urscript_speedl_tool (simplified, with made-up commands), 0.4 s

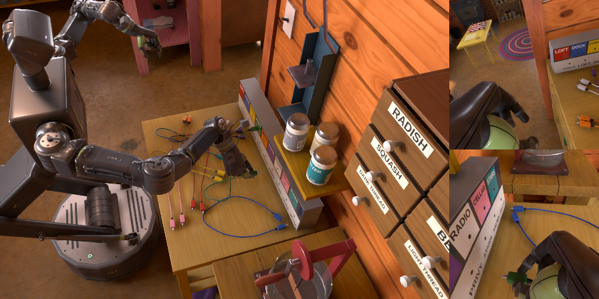R 108 1070 746, 56 82 14, 9 10 -99, 2, tips 15 35 124, 17 59 125, 7 45 63, -10 43 57, -22 42 51. L -273 879 1168, 18 93 -32, -87 0 -50, 12, tips 15 -27 125, 15 -65 125, 6 -44 74, -10 -40 66, -21 -39 59. Base. Camera 1125, 1 78 62, 100 -1 0

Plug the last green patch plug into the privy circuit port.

right: speedl(in_tool([0.046, -0.005, 0.024, 0.49, -0.13, 0.03]), a=5)
right: rq_move(255)
right: set_thumb([0.000, 0.000, 0.000])
right: set_index([0.001, -0.003, -0.002])
right: set_middle([0.000, 0.000, 0.000])
right: set_ring([0.000, 0.000, -0.003])
right: set_little([0.000, 0.000, 0.000])
left: speedl(in_tool([0.001, 0.000, 0.000, 0.00, 0.00, 0.00]), a=5)
left: rq_move(223)
left: set_thumb([0.000, 0.000, 0.000])
left: set_index([0.000, 0.000, 0.000])
left: set_middle([0.000, 0.000, 0.000])
left: set_ring([0.000, 0.000, 0.000])
left: set_little([0.000, 0.000, 0.000])
set_base([0.000, 0.000, 0.000])
